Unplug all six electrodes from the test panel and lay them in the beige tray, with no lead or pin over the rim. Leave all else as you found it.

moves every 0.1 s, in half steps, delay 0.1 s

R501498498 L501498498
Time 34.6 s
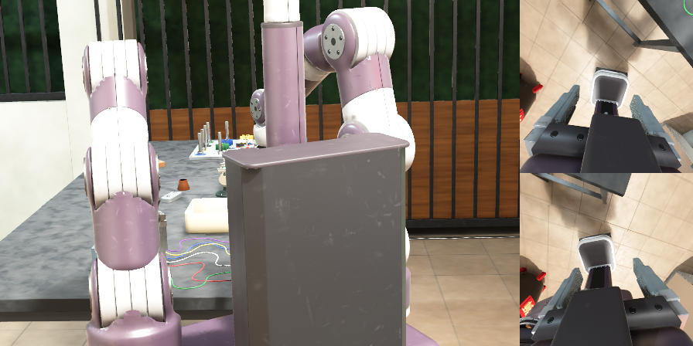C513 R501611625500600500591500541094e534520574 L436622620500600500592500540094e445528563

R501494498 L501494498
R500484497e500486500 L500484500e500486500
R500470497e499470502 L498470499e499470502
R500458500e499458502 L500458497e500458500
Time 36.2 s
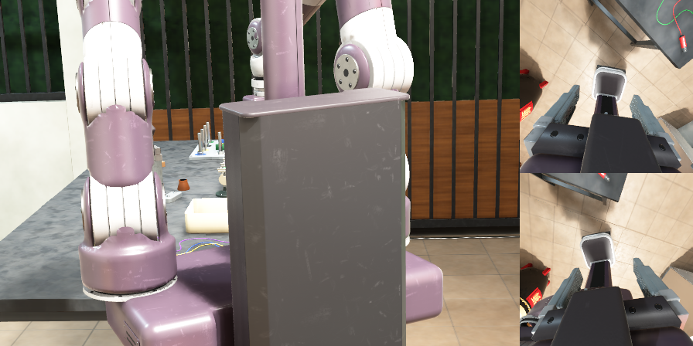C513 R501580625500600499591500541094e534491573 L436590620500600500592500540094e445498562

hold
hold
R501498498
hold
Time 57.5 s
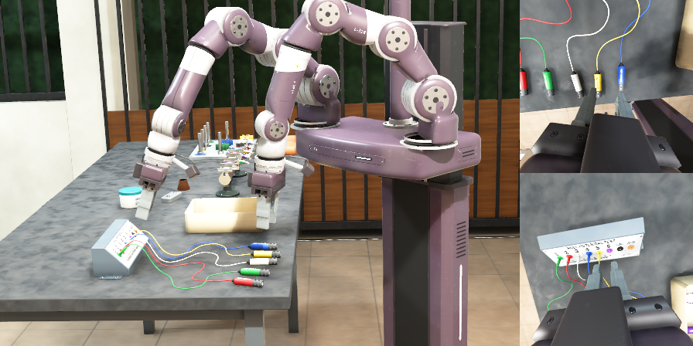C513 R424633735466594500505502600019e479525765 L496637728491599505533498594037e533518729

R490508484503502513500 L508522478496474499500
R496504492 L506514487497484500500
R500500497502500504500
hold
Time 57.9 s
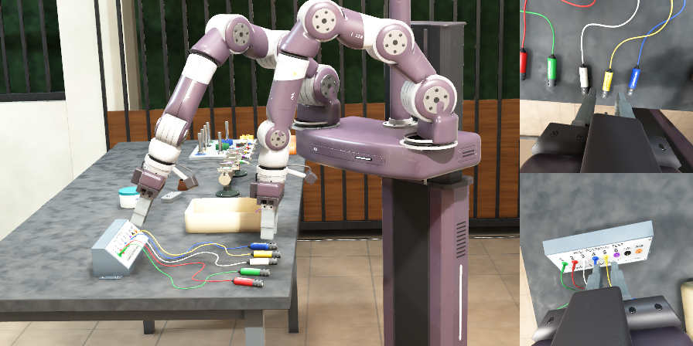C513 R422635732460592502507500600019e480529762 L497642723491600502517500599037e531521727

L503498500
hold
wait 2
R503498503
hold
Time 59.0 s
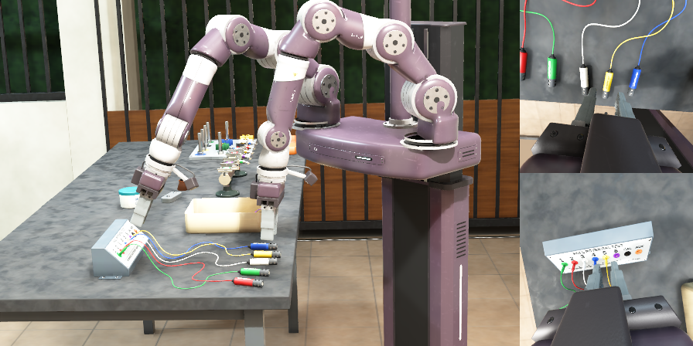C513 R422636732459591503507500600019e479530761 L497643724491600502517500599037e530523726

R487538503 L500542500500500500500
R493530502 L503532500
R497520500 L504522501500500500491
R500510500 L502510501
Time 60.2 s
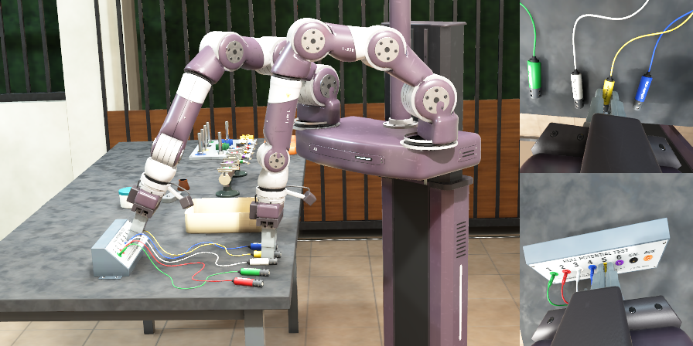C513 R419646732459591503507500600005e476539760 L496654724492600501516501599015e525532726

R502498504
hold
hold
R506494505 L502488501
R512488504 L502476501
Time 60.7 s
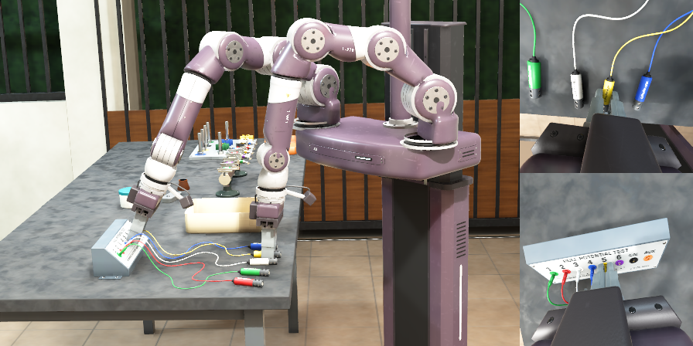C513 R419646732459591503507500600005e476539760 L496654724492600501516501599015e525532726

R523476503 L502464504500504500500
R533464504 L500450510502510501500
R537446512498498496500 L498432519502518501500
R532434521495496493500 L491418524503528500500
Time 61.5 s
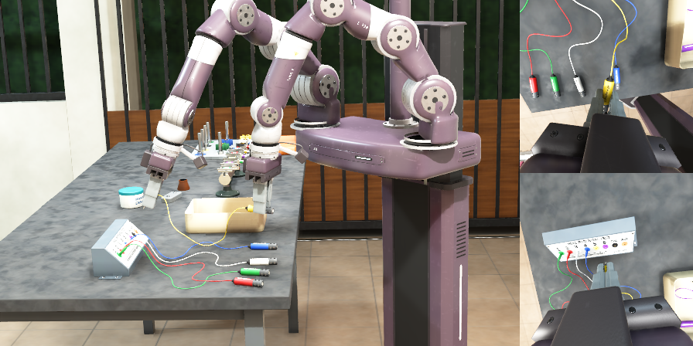C513 R429625739466594496503505600005e483519768 L493627732491599505545499589015e536514731

R528432551492492488500 L487434538504538501500
R528442551490492487500 L487442538503538500500
R528456554491492485500 L486456540503538500500
R531468554493492486500 L484466541504538501500
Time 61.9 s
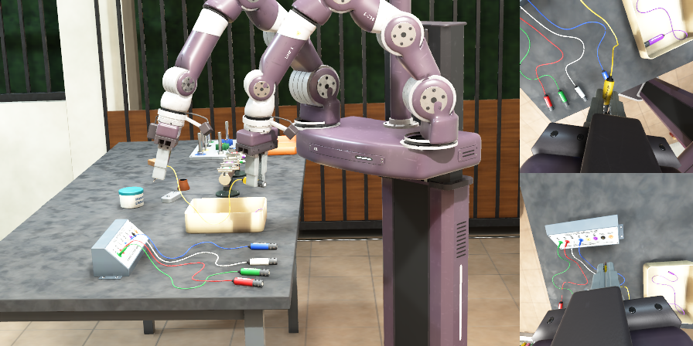C513 R434611751475596488498512599005e489506781 L490613740492599509568499573015e543507734

R534478553493492486500 L485476544503538503500
R535482555493492486500e510476542 L486482545503538503500
R536486558490492487500e508480540 L485484547503538503500
R536488558492494488500e511484537 L482484550503538503500
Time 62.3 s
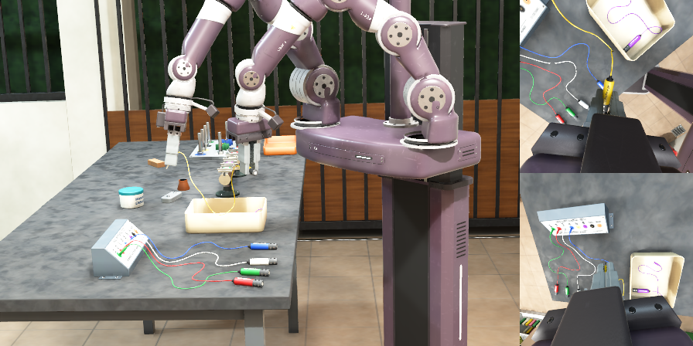C513 R441607762485597481494518598005e493500791 L487608750495599513586498550015e542506738

R537490559493494486500e512488536 L484488551503538503500
R537488559493492486500e511490534 L484488551503538503500
R537490559492492488500e509492536 L484488551503536503500
R540490559492492488500e508494535 L484488551503536503500
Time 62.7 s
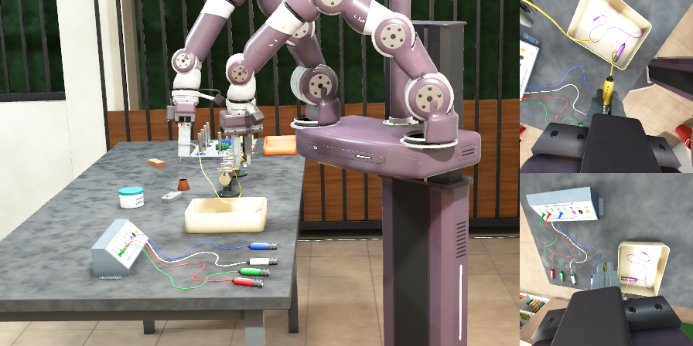C513 R448605775494596474491525596005e495497799 L483606761498599516597498524015e539508742

R538490557493492486500e506494533 L485490553503536503500
R534492553495494488500e503498528 L486492548504534501500
R526494541495494491500e499498523 L488492537504526501500
R520496526 L494494523503516503500
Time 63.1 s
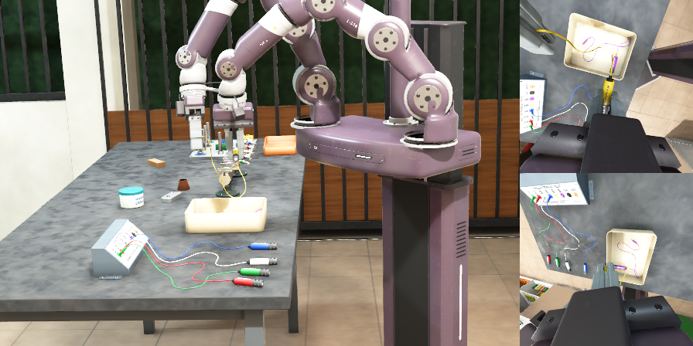C513 R455604787504595468488532594005e497495806 L479604771502598518600499498015e536512747

R513498513500498497500 L500496510
L502498501500502500500
hold
hold
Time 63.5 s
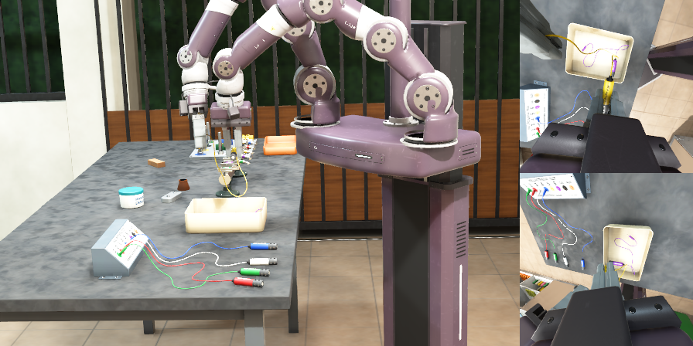C513 R457603789506594468487533594005e497495808 L478604774502598519600499493015e535513748

hold
hold
hold
R502512501 L503512505502500501500
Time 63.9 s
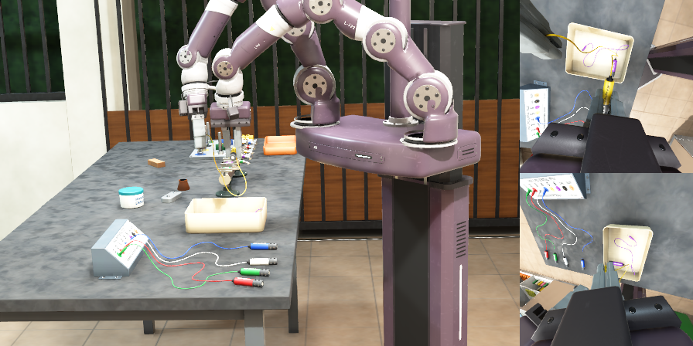C513 R456603789506594468487533594005e497495808 L478604774502598519600499493015e535513748

R500528503 L505532509
R499550507 L504554514502502501500
R500566510 L505570519
R500574510 L504578524503500503500
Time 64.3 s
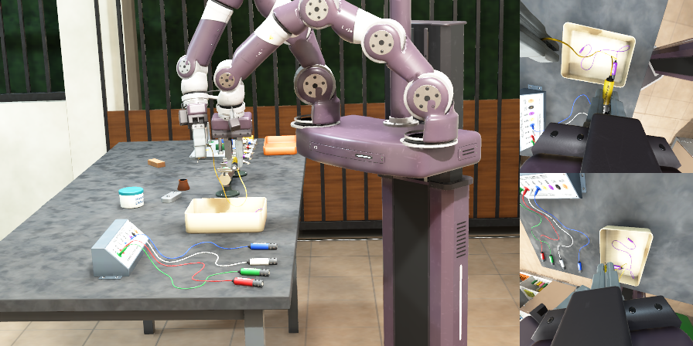C513 R456614791507594468487533594005e489500809 L479615777502598519600499492015e531518751

R500574510 L504580524
R500578510 L504580527503500503500
R501582511 L506582528504500501500
R501582508 L502582520
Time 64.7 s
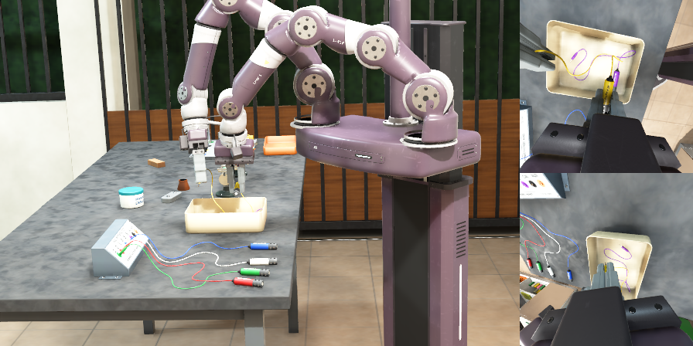C513 R455629793507594468487533594005e480508810 L479631782502598521600500492015e527526754

R502580504 L502578510
R502572501 L503568503
R503558500e469552503 L506554499
R503542500e476540504 L513538497
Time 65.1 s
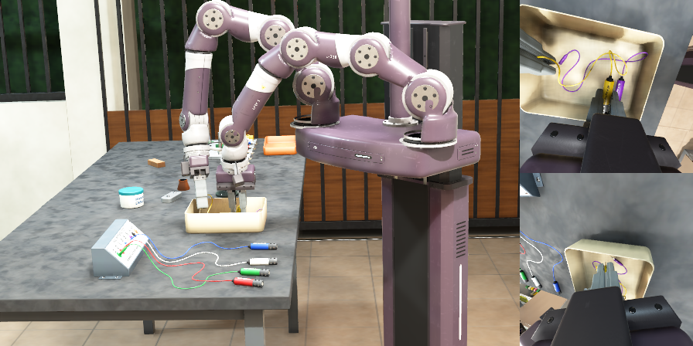C513 R455646794507594468488533594005e470522812 L479647784502597522600500492015e522538757

R503526500e485526503 L518524497
R503512500 L514510499
hold
hold
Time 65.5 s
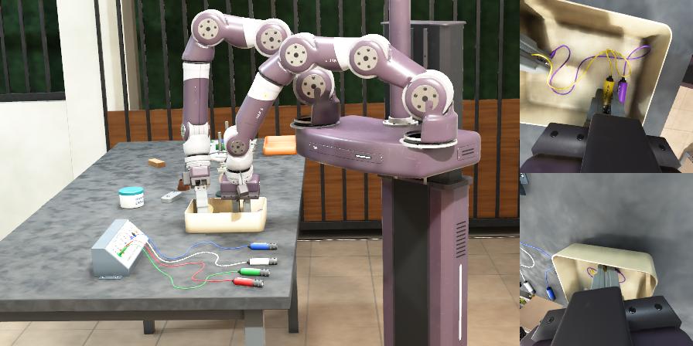C513 R455651794506595468488533594005e466528812 L481652784501597523600500492015e522542757

hold
hold
hold
R501496498
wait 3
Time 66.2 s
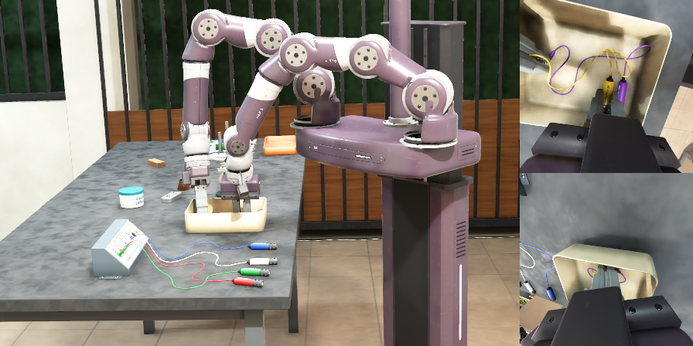C513 R455651793506595468487532594005e466528812 L481652784502597522600500492015e522542757

R503498500500500500514 L503498500500500500510
L503498500500500500507
hold
hold
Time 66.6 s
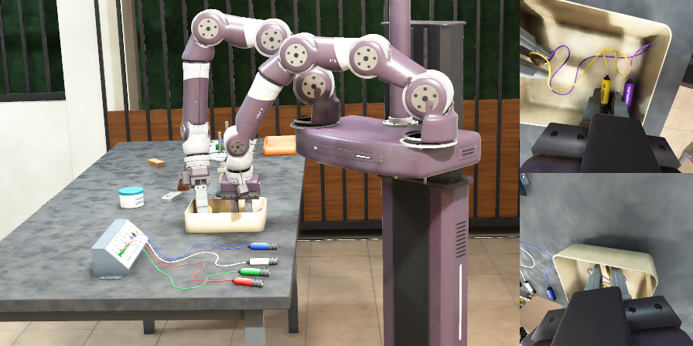C513 R455651793506595468487532594019e466528812 L481652784502597522600500492022e522542757

R503488500 L503488500
R501470498 L503468500
R503452497 L504448498500498500500
R504438495 L504436498500496500500
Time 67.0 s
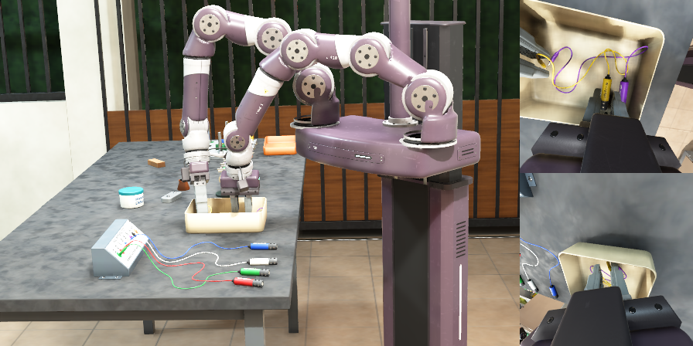C513 R455646793506595468488532594019e469523811 L481646784501597523600500493022e523537756

R500436490 L504442495500494500500
R494448482502500501500 L504462493498490499500
R485462462503502503500 L505478484498482499503
R473468434506506502500 L508486471498474499500
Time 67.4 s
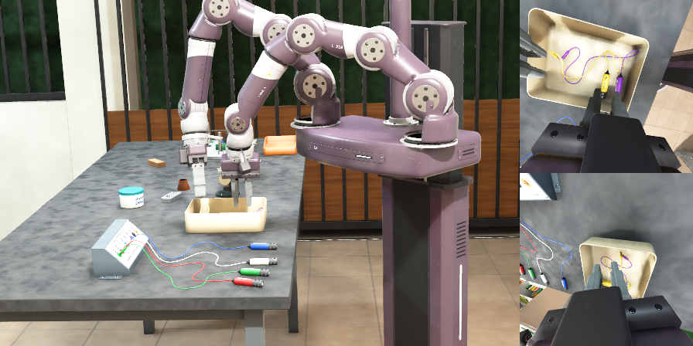C513 R453634789505595469488531594019e474514807 L482637782500598522600500501024e526530755

R463472416509506505500 L513488459498468499504
R459476407509506508500 L517490454497464497500
R460478410509508508500 L518492456497464497500
R462480414508508509500 L515492456497464497500
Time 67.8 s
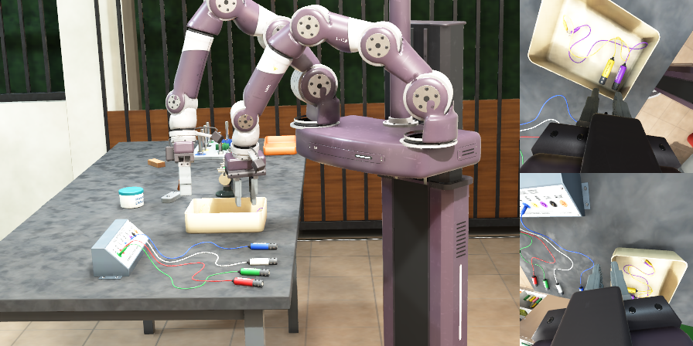C513 R445630770499597477492523597019e477511793 L484635772496598520596499527028e529525750

R462484420508508509500 L515494456497462497505
R467488427506508508500 L515494456497462497500
R469490433506506508500 L517496457495462496500
R474492440506506508500 L515496456495462496500
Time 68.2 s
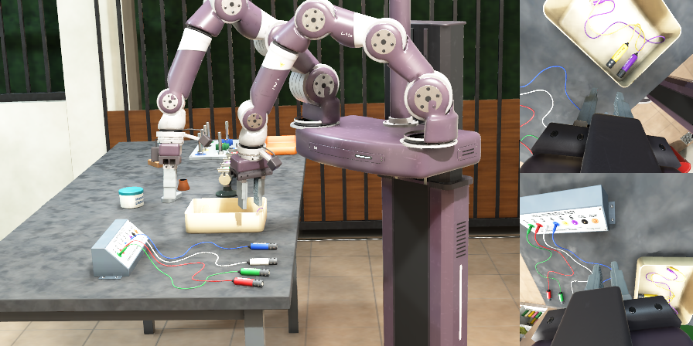C513 R438627756494598482495517598019e477513784 L487634764493598517587498550033e530522747

R478496448506506508500 L515496456497464497504
R480500455506506508500 L516494459497464497500
R480502458507506511500 L516496459497462497500
R480506458506506515500 L514498460497462497500
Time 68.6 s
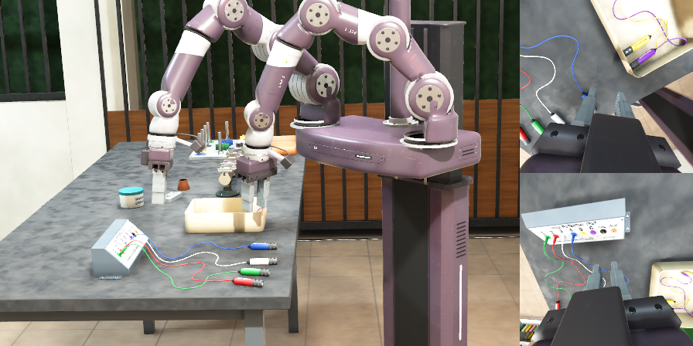C513 R432627744487599489499511599019e478517774 L490634753491599512566497575037e532518742

R477510455507506516500 L515500463497462497500
R475512454508506519500 L515500466497462497500
R477514455508506519500 L512506469497464497500
R480516458508506519500 L511512470497464497500
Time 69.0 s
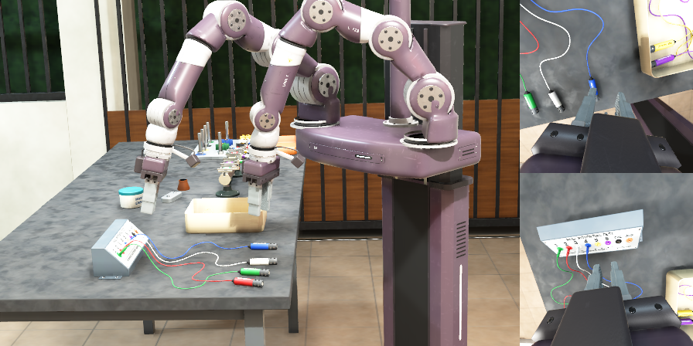C513 R427630735476597495502506600019e478521768 L492634747490599508546498589037e533517740

R482516465508506519500 L513520472497462497500
R484514469506504518500 L512526473497462497500
R487510474505504517500 L511526478497466497500
R490508481503504513500 L508520484498474499500
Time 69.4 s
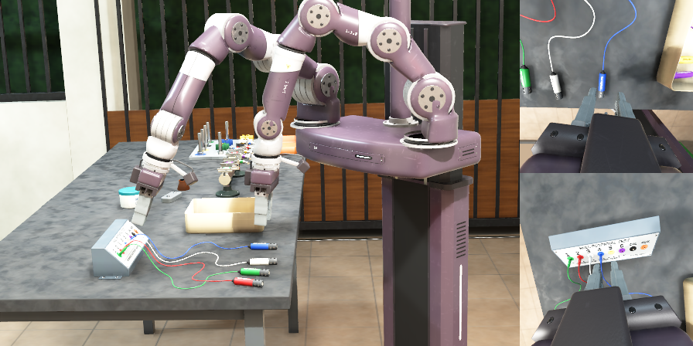C513 R423634728464593501506501600019e479528761 L494639741491600503519499598037e531519738

R495504488501502508500 L506512489497484500500
hold
L503500500500498500500
hold
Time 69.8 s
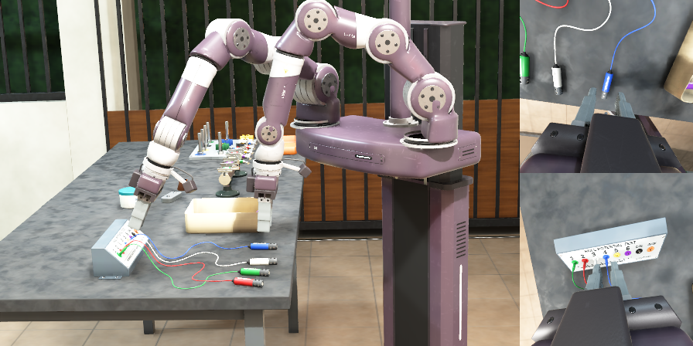C513 R422635725459591503507500600019e480531758 L495642739491600501509500600037e529522737

hold
hold
R496512502501500498500 L501518498500504500500
R492528504 L501538498500508500500
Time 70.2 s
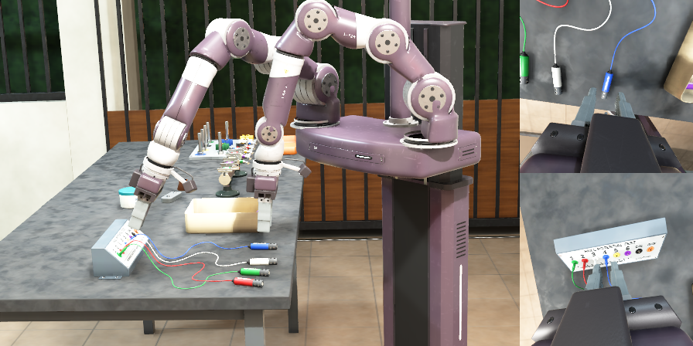C513 R422635725459591503507500600019e480531758 L495642739491600501509500600037e529522737

R489538504 L500544500
R489538501 L502542501
R493530499 L504532501
R497520500 L504522501499500502491
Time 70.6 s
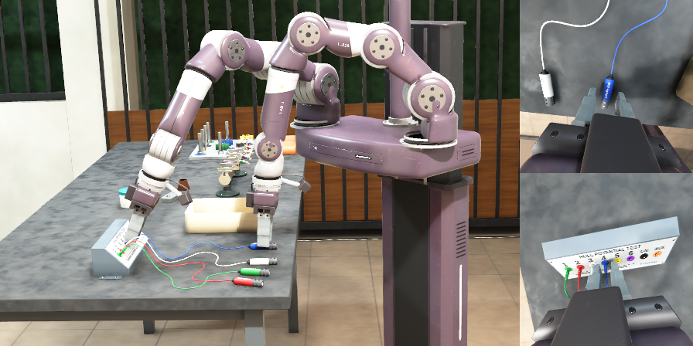C513 R419644726460592503507500600019e477538757 L494652738492600501512500599037e525529737

R499508502 L502510501
R502504501 L503504500
L503500500
hold
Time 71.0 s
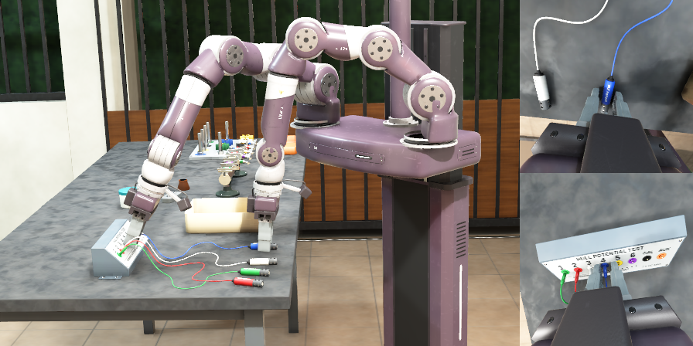C513 R418646726460592503507500600019e476541757 L495654738491600501512500599028e523532737

hold
R500498500500500500481 L503498500500500500480
hold
hold
hold
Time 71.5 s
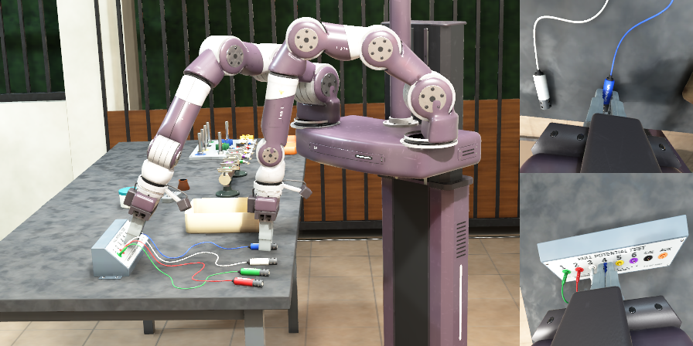C513 R418646725460592503507500600005e476541756 L495654738491600501512500599015e523532737

hold
R502498504502500501500
hold
hold
hold
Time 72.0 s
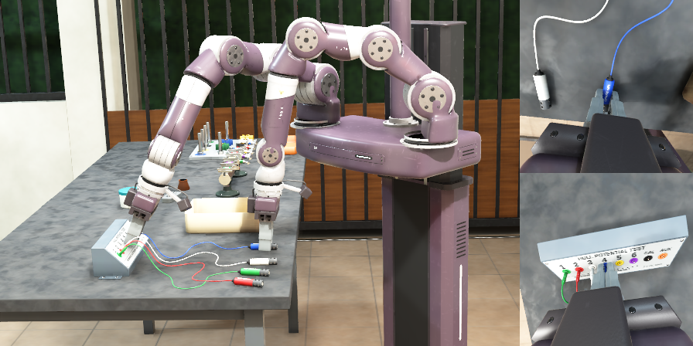C513 R418646726460591503507500600005e476541756 L495654738491600501512500599015e523532737

hold
L500498503
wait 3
R506496502 L502490501
R510490503 L502478501500502500500
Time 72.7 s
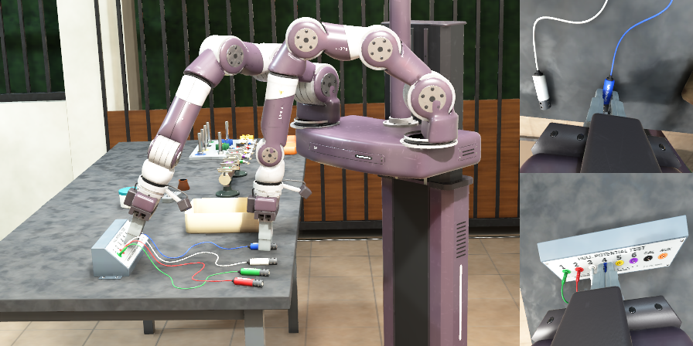C513 R418646726460591503507500600005e476541756 L495654739491600501512500599015e523532737

R522480502 L503466503500504500500
R532466503500500500500 L502454504500506500500
R535450511500500497500 L498438512502516501500
R532440518497498495500 L495424516502526501500
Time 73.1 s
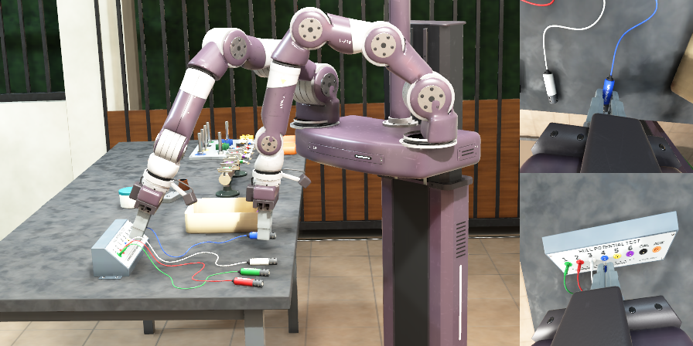C513 R422641726459591503507500600005e478536757 L494646739491600501517500599015e526526737

R527434530496496492500 L492420519502530501500
R525428539493494489500 L489420522502534501500
R526426547492494488500 L488424524502536501500
R525430551492494488500 L491428524503536500500
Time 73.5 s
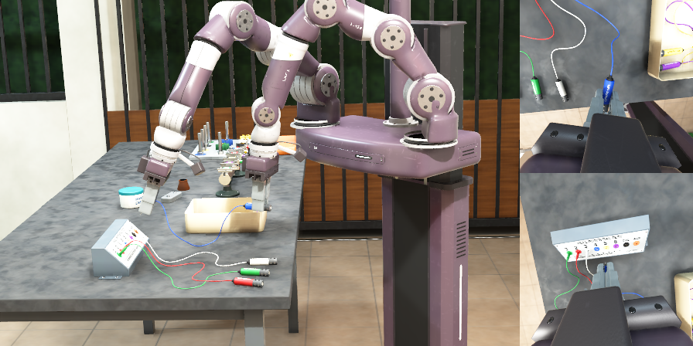C513 R428626732465593497503504600005e482522764 L492629744490599505539499592015e534515738

R525434551493494486500 L491434524503536500500
R524440550493492486500 L489442522502536501500
R524450553493492486500 L488450524502536501500
R527458556490494487500 L488458527502536501500
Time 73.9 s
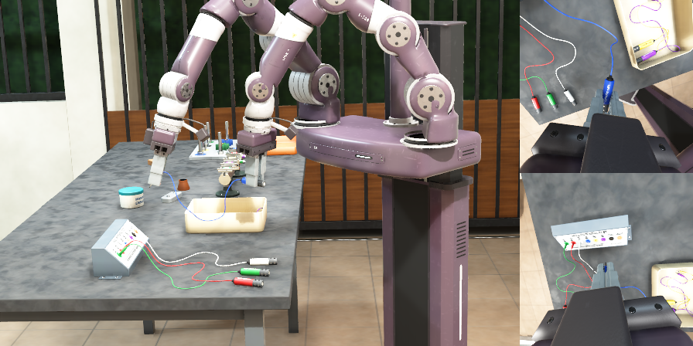C513 R433613744473596490498510599005e487508776 L490615749491599509562499578015e541508739

R530470555490494487500 L490470528503536503500
R533480555493492486500 L490478528503536503500
R533486555493492486500 L489482530502536501500
R533486558492492488500 L486484530502536501500
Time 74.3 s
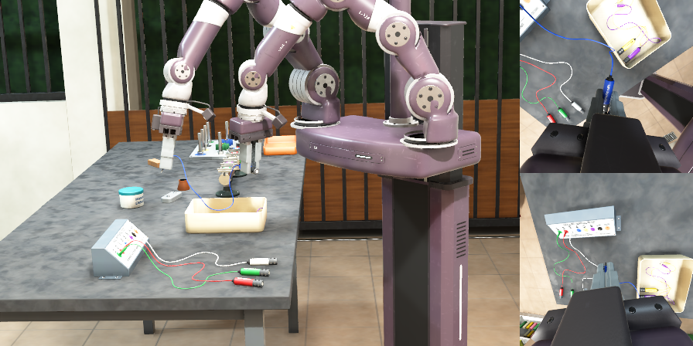C513 R438608755483597482495517598005e491501786 L487609755493599512581498558015e542506741

R533488561492494488500 L488488531503534503500
R536490560492494488500 L489488532503534503500
R534490559493492486500 L489488532503536503500
R534490559493492486500 L486488533503536503500
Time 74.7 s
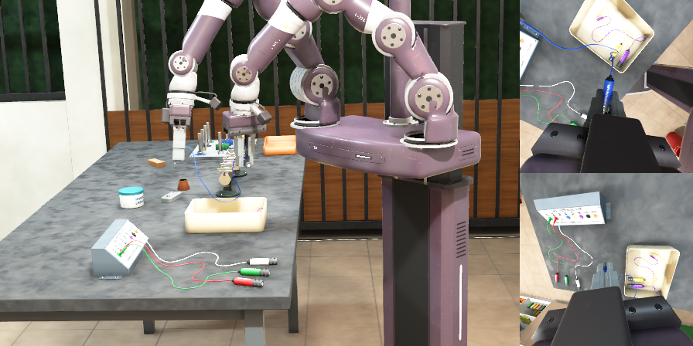C513 R445605768492596475491524597005e493498795 L484607762496599515594499535015e540508743

R536490560492492488500 L486490533503534503500
R535490562492494488500 L486490533502534501500
R534492559493494489500 L486490533503534503500
R531492554493494489500 L488490531503532503500
